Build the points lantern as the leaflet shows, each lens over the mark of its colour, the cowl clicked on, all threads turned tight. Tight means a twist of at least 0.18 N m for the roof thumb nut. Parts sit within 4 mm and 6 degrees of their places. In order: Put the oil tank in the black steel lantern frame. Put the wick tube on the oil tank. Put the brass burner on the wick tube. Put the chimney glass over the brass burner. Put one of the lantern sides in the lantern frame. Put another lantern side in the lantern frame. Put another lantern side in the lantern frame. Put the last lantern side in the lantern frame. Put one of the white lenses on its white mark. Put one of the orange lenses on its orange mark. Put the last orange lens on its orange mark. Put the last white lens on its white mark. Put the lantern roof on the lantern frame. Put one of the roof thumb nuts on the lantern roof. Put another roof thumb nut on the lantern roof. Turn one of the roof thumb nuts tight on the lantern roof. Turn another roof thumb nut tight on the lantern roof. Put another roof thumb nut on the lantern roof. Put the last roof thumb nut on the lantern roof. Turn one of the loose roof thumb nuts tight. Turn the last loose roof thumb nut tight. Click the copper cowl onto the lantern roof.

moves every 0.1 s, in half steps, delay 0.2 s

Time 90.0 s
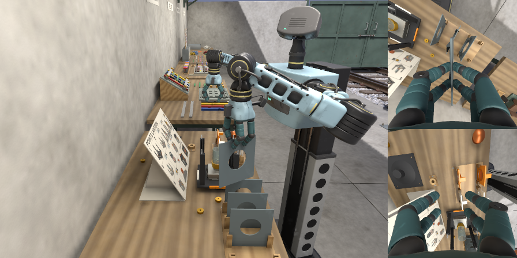C523 R524597580500600500599500485046t519469631i519531631m481531631r481469631e561560644 L530583422501600501549500413000t519505630i519493631m481493631r481506630e598560400

L450498673504432499500e403468555
L448500672504432499500e400472566
L448500672506432500500
L448500672506432500500
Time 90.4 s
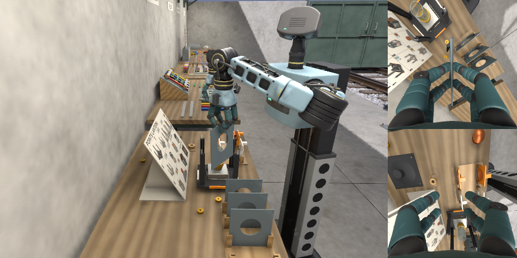C523 R524597580500600500599500485046t519469631i519531631m481531631r481469631e562559644 L522583450502600503578500438000t519505630i519493631m481493631r481506630e583554407

L450498670504432502500
L453500665504434502500
L459500645504442502500e433480598
L468500614504454502500e452482582
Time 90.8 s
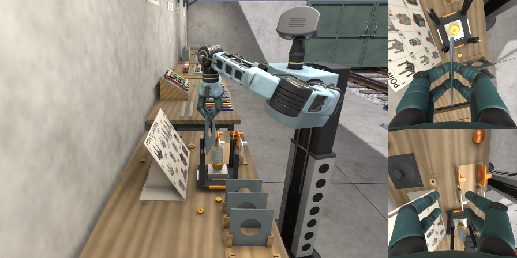C523 R524597580500600500599500485046t519469631i519531631m481531631r481469631e562560644 L513583477501600505596500471000t519505630i519493631m481493631r481506630e567550421

L480508577503468503500
L491520542
L497530517
L500534503
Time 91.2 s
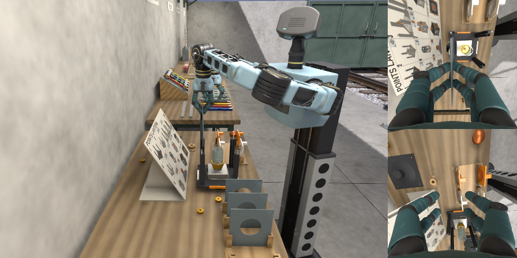C523 R524597580500600500599500485046t519469631i519531631m481531631r481469631e562560644 L507583496500600506600501496000t519505630i519493631m481493631r481506630e557547436

L503528500
hold
L503506500501500501500
hold
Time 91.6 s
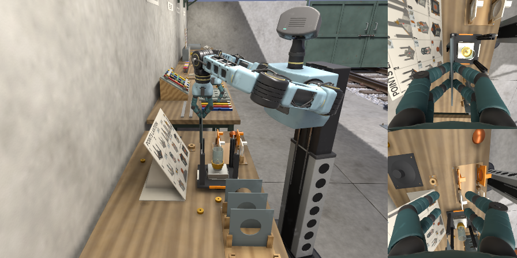C523 R524597580500600500599500485046t519469631i519531631m481531631r481469631e562560644 L507589497499600506600501498000t519505630i519493631m481493631r481506630e556549436

hold
hold
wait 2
L504498496
hold
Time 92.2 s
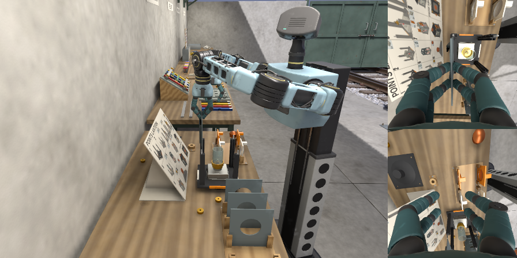C523 R524597580500600500599500485046t519469631i519531631m481531631r481469631e562560644 L507589497498600507600502498000t519505630i519493631m481493631r481506630e556549436

Lt500481489i500529480r500473482
hold
L503498497
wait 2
L503500497
L504504499500502503500
L503510500500504503500
L503512500
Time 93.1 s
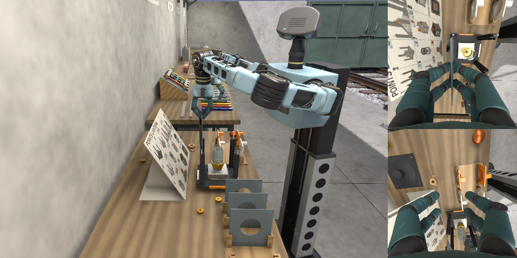C523 R524597580500600500599500485046t519469631i519531631m481531631r481469631e562560644 L507589497498600507600502498000t519505630i519493631m481493631r481506630e556549436

L503512497
L503512497
L503508494
L503506492
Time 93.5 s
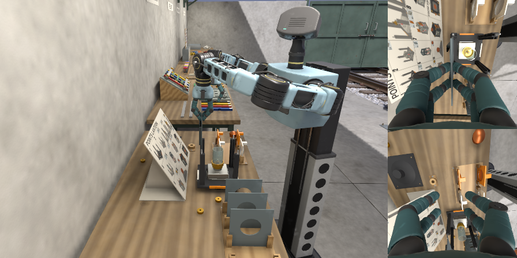C523 R524597580500600500599500485046t519469631i519531631m481531631r481469631e562560644 L507591497497600507600503496000t519505630i519493631m481493631r481506630e556550435

L503504492
L503506494
L503510500
L503512503497500500500
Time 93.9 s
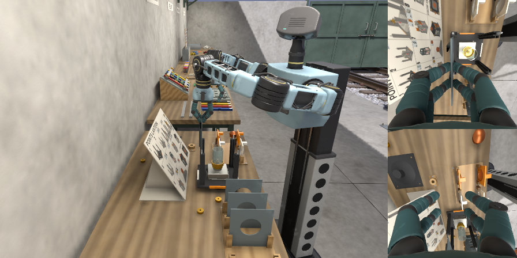C523 R524597580500600500599500485046t519469631i519531631m481531631r481469631e562560644 L507593496497600507600503496000t519505630i519493631m481493631r481506630e557551434

L504512504494500500500
hold
hold
hold
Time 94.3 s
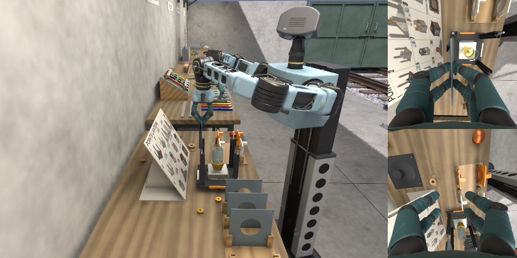C523 R524597580500600500599500485046t519469631i519531631m481531631r481469631e562560644 L507595497497600506600503496000t519505630i519493631m481493631r481506630e556552435

hold
L503526506494500500500
L504558513490500501500
L504596513490500501500e486530517
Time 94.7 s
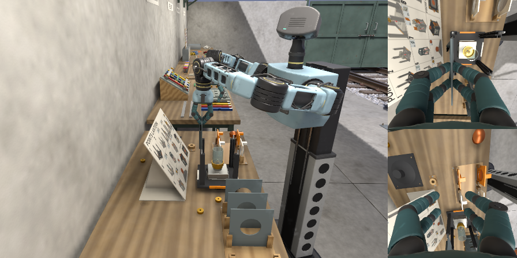C523 R524597580500600500599500485046t519469631i519531631m481531631r481469631e562560644 L507595497497600504600503496000t519505630i519493631m481493631r481506630e556552435

L503616509e490540507
L503622500
L504614499
L506594497
